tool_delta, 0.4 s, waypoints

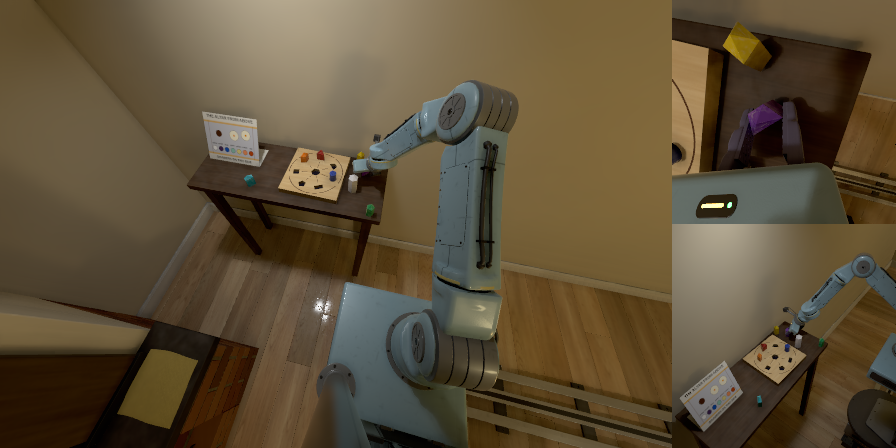R 134 667 639, -8 84 53, 99 0 16, 31. Camera 699, 0 87 50, 100 0 0

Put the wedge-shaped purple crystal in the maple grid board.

R519485476488500520491
